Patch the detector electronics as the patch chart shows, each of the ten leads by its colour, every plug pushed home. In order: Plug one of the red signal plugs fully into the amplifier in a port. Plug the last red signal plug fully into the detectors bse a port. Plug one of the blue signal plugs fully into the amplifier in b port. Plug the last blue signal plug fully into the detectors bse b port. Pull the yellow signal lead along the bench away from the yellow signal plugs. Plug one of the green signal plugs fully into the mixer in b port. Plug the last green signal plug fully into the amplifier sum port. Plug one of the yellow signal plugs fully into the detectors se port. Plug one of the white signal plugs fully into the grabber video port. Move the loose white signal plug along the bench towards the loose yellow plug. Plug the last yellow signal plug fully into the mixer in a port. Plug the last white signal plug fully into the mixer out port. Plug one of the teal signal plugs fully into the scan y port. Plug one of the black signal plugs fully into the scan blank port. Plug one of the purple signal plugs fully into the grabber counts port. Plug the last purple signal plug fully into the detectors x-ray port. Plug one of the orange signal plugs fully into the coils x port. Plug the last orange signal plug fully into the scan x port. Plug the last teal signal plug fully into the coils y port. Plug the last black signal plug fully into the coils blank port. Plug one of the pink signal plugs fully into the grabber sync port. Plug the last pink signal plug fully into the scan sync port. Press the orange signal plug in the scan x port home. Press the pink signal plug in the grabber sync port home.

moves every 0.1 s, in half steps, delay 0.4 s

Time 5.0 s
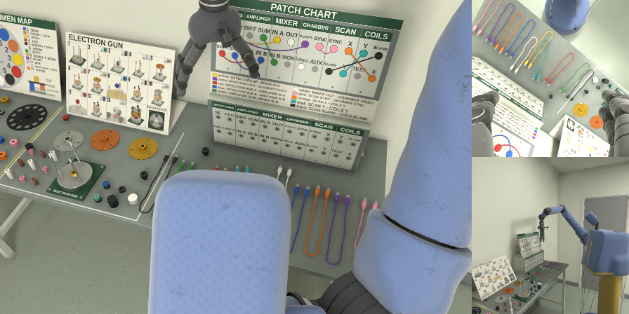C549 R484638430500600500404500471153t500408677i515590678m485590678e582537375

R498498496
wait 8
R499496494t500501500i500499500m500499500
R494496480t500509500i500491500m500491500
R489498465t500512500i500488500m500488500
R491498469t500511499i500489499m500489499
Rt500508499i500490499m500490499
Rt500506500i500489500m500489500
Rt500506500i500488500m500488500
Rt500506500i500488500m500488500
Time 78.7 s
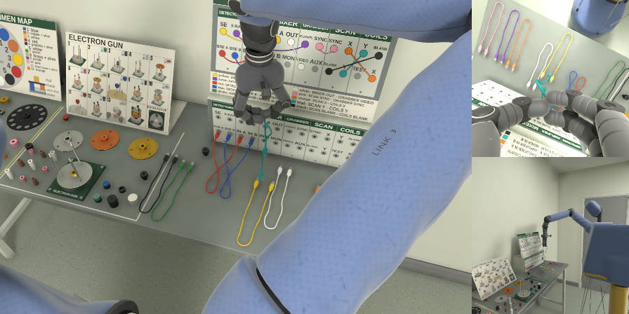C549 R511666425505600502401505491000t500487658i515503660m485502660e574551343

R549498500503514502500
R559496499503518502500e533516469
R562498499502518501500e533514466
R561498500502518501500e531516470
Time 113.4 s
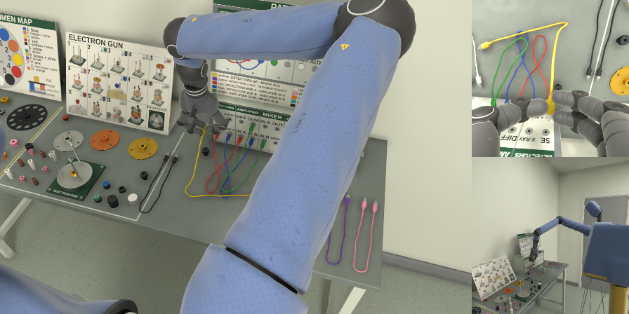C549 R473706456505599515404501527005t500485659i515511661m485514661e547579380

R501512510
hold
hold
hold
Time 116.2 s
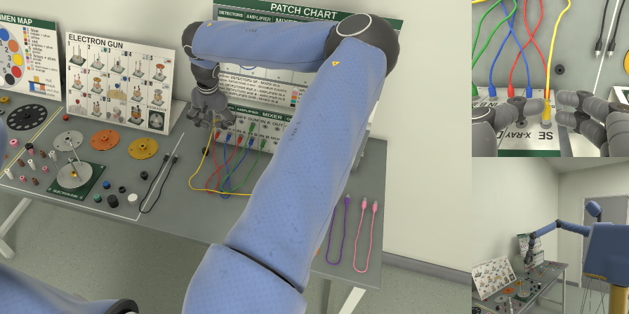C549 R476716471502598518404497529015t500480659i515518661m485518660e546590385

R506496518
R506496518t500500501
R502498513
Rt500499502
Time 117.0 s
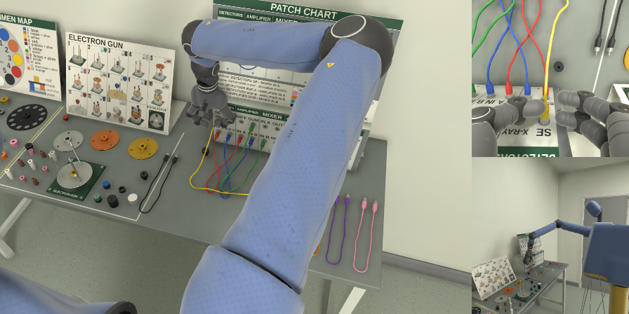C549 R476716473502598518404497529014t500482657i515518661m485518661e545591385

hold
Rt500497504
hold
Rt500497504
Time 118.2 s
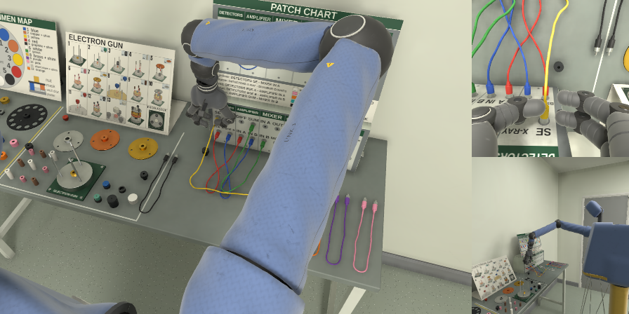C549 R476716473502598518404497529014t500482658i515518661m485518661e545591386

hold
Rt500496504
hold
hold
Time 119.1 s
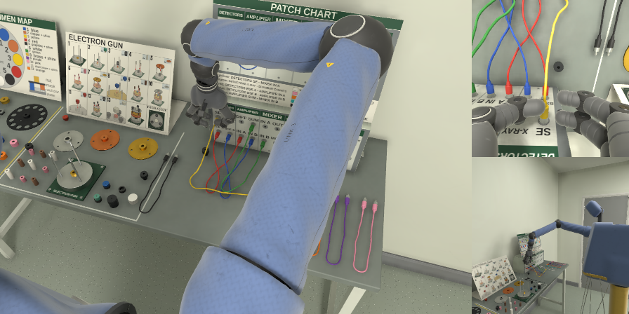C549 R476716473502598518404497529014t500481659i515518661m485518661e546591385

R565480472t500503497e550486465
R593496468498500499500e568498455
R604500466e571500450
R608496463e572498446
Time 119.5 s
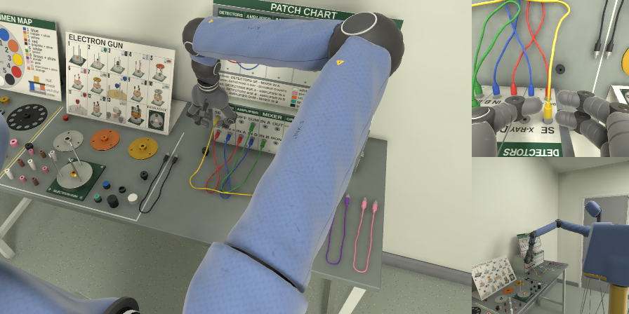C549 R478711469502598518404497529017t500478661i515518661m485518661e551587381

R604494461499500497500e571500443
R603494463e566502442
R603496463e562502442
R605500464e560506441
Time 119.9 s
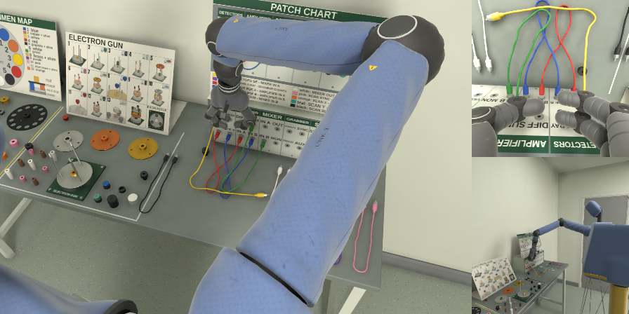C549 R498710463502598518404497528015t500481659i515518661m485518661e566585370

R602508465499500497500e556510443
R591532467e549528455
R575556474e537538471
R554568482
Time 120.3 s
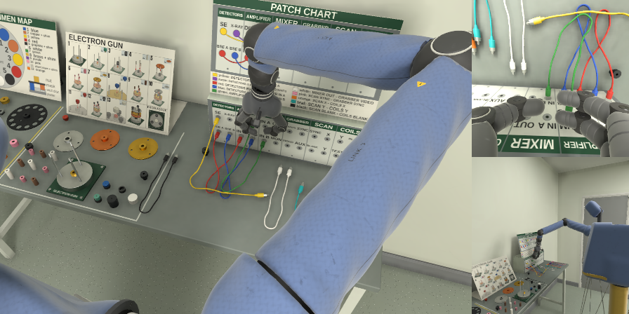C549 R521709455503598518404498528015t500481659i515518661m485518661e580584357

R530560490499500497500
R511536493
R499510497
R497496498
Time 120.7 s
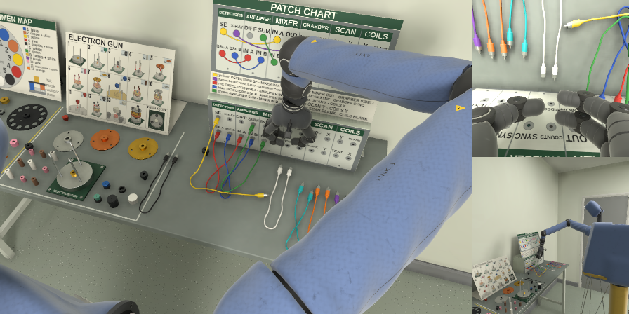C549 R538716449504598517404499528015t500481659i515518661m485518661e587588350

hold
R498500496
R492516490501500503500
R488538481503500507500
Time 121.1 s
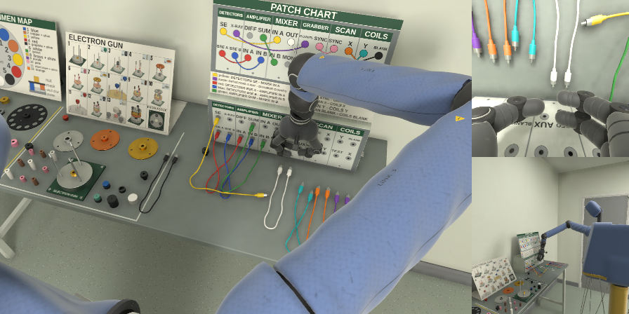C549 R542725448505598517404500528015t500481659i515518661m485518661e589593349

R489560479504498509500e520546487
R489572484504498509500e517552492
R492566490501498506500e510548499
R495552497e501536506
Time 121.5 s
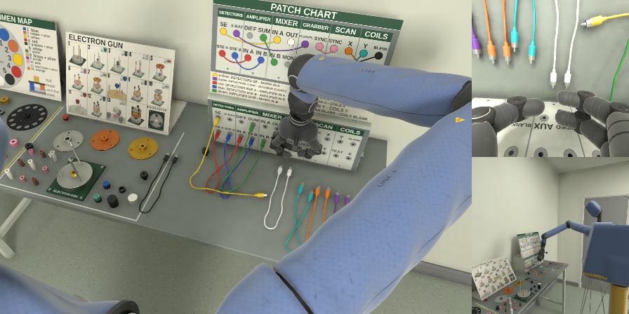C549 R541727447504598517404499528015t500481659i515518661m485518661e591596348

R497538498e497526508
R497530498502500501500
R498514499
hold
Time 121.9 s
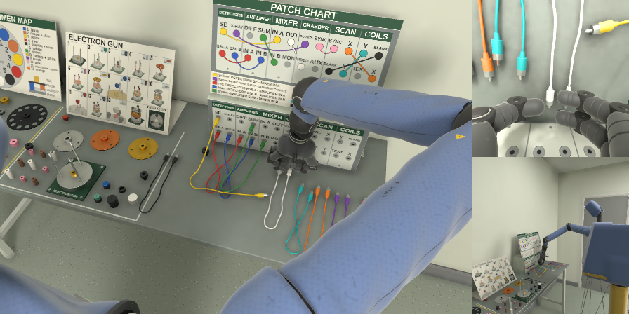C549 R540740444499598518404494527015t500481659i515518661m485518661e593603348

hold
R498498499
hold
Rt500505500i500495500m500495500
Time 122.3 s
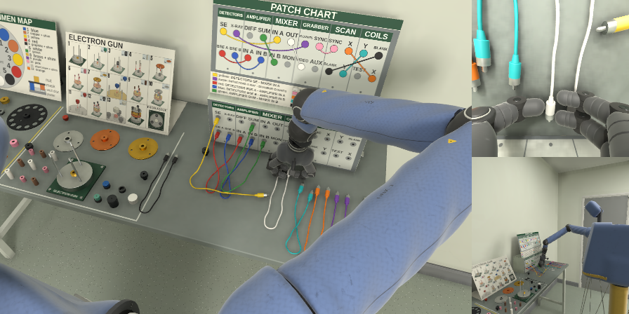C549 R540747444498598519404493527015t500481659i515518660m485518660e592607349

hold
Ri500495500m500495500
Rt500504499i500495500m500495500
Rt500499499i500495500m500500499
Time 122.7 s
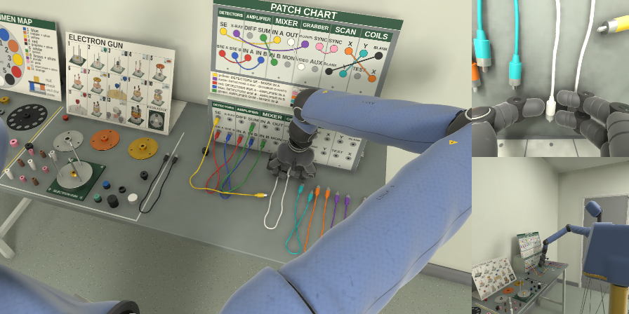C549 R540747444498598519404493527015t500481659i515518660m485517660e593607348

Ri500495500m500500499
Rt500502499i500499499m500498499
Rt500504498i500499498m500496499
Rt500505498i500499498
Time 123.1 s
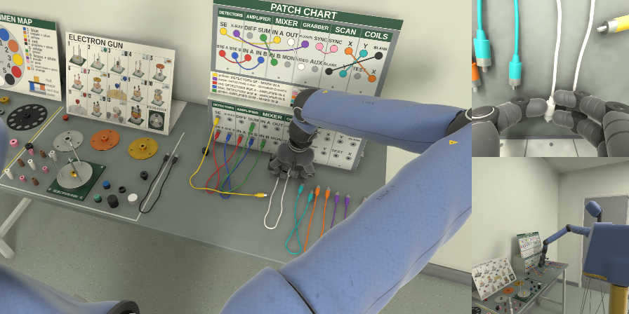C549 R540747444498598519404493527006t500485660i515512661m485513661e593607348

hold
Rt500505498i500498499m500495498
Ri500497499
Rt500506497i500497498
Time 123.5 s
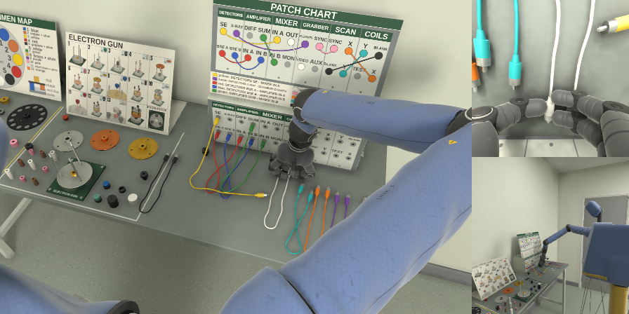C549 R540747444498598519404493527005t500484659i515510660m485513660e593607349

R497494498
R496488495
R495476490
R493462484
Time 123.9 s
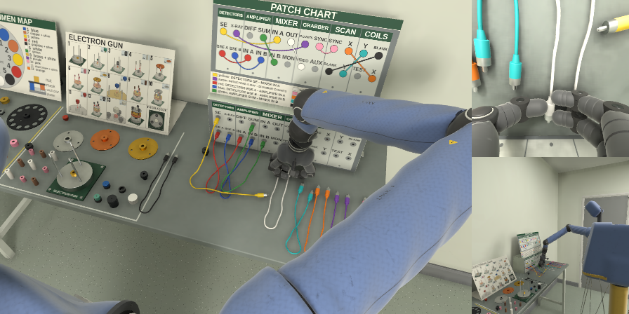C549 R540747444498598519404493527005t500485659i515510660m485513661e593607348

R491444476
R490428470e510460476
R489412465
R487404461
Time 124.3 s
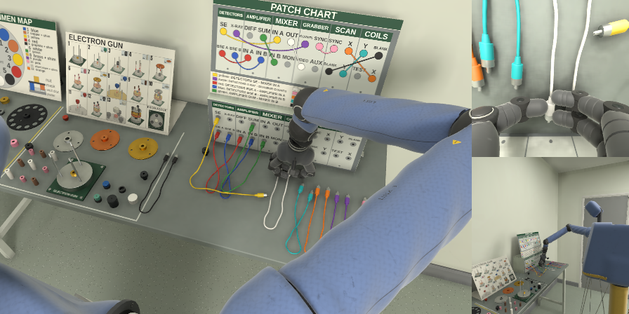C549 R539743442498598519404493527005t500485659i515510660m485514661e594605346

R486398463498500499500e508448468
R486394470497500498500e504444472
R488388485e496442481
R489390503497500498500e490446489
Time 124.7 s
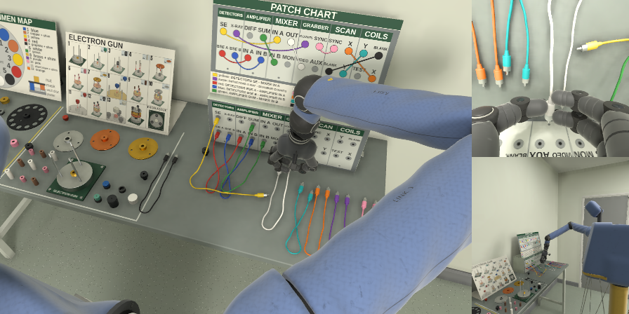C549 R537726436498598520404493527005t500485659i515510660m485514661e597595339

R492392524e479446503
R497400543498500496500e470450519
R500404561498500496500e462454531
R500414573e459462540
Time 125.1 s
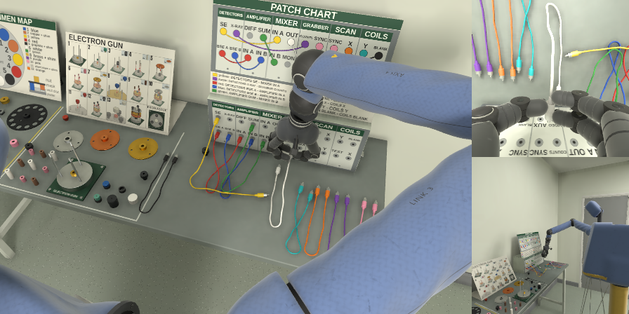C549 R536704432499598519404494527005t500485659i515510660m485514661e597583334

R500418575499500497500e455464542
R502416572499500497500e454464540
R502410565499500497500e452462536
R501404555500500496500e453458530
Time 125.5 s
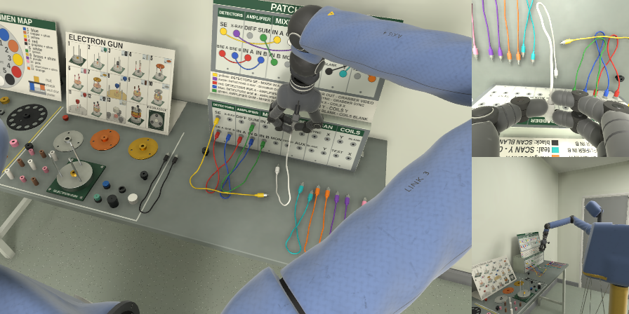C549 R536687442501598518404496527005t500485659i515510660m485514661e592574337

R499398544500500496500e455456524
R498394529e450438512
R498398518499500497500e448428503
R497412508500502496500e458442500
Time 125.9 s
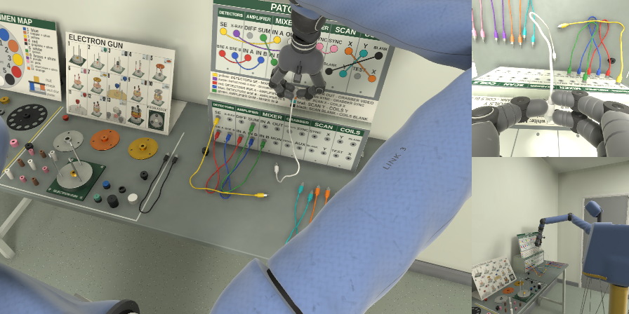C549 R537669457502599517404497527005t500485659i515510660m485514661e582566344

R497442501e476470501
R498474499
hold
hold
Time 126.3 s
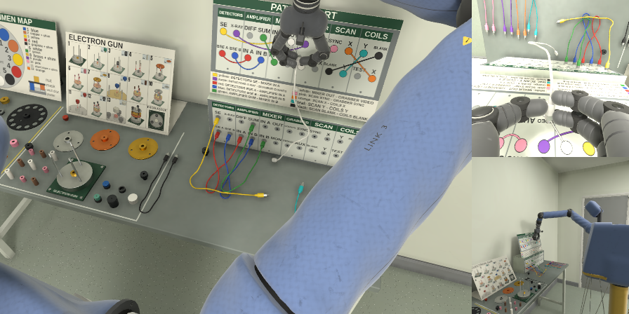C549 R537646463504598517404499527005t500485659i515510660m485514661e571549345

hold
hold
R495494497
R495494497
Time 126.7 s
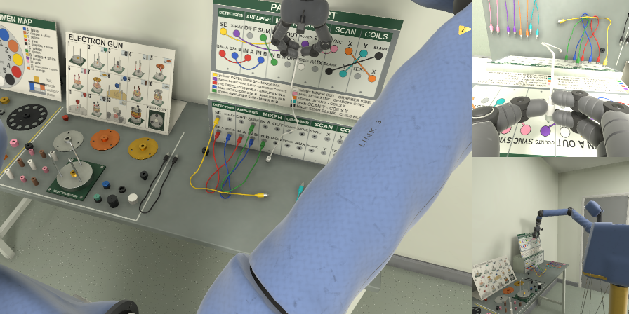C549 R537644463505598517404500528005t500485659i515510660m485514661e569548345

R495494497
hold
hold
R497498498
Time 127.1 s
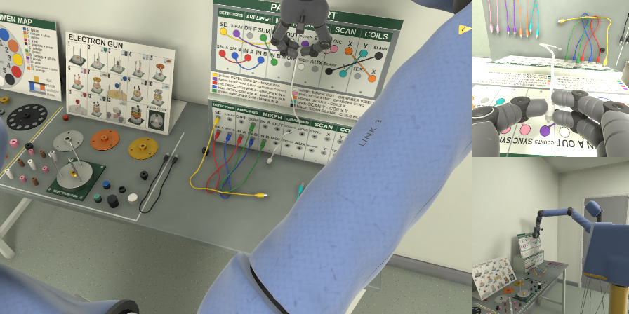C549 R537643463505598517404500528005t500485659i515510660m485514661e569548345

hold
R493480496
R488446493e474464493
R480424487e462444486
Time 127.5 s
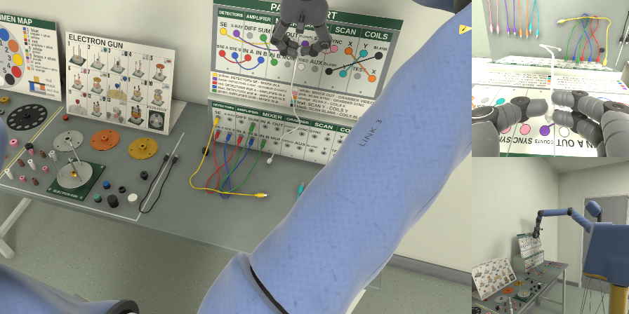C549 R537643463505598517404500528005t500485659i515510660m485514661e569547345

R471424482e468452487
R466440479e480470490
R463458477
R456474473
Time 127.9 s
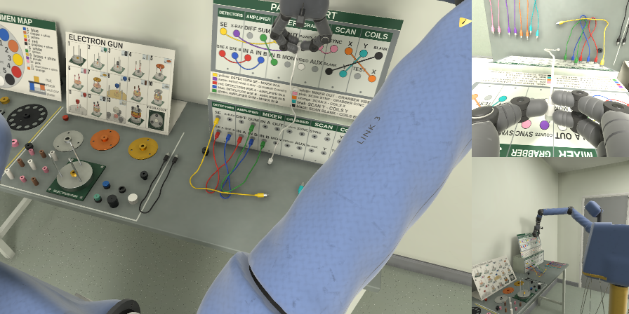C549 R535635462505598517404500527005t500485659i515510660m485514661e565541342

R446486469e492486495
R438496464e481472488
R430498457e478470486
R425496451e487480490
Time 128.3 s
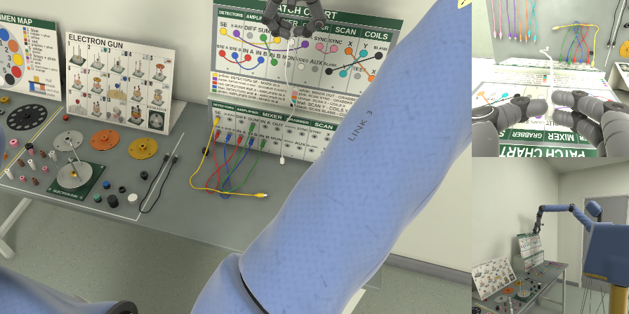C549 R529626458505598517404500528005t500485659i515510660m485514661e563536340

R418496449e493490496
R417496448
R413498446
R417498448
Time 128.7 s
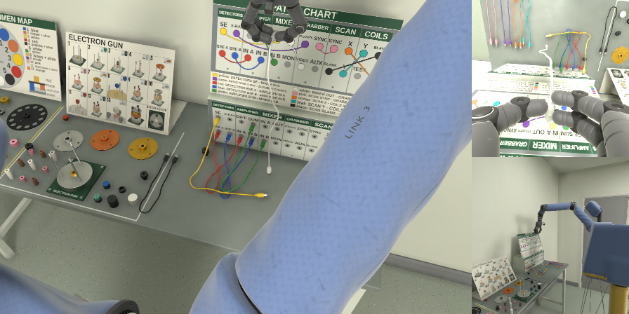C549 R514625449505598517404500528005t500485659i515510660m485514661e559529335

R421498453e485492505
R428498457e482490506
R434498462
R444504465
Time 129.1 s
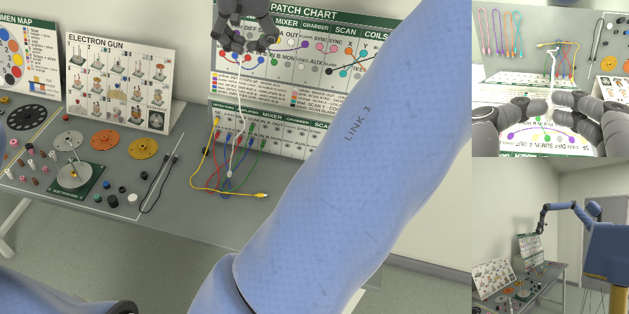C549 R499625440505598518404500528005t500485659i515510660m485514661e558527334

R451514469
R458528474
R463538477
R470548484e500518523
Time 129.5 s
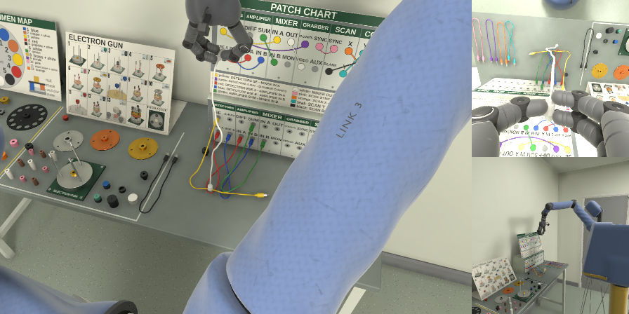C549 R484626430505598517404500528005t500485659i515510660m485514661e553524335

R477560488e502524527
R496566495e514534527
R522570507e531548526
R546574517e547564527
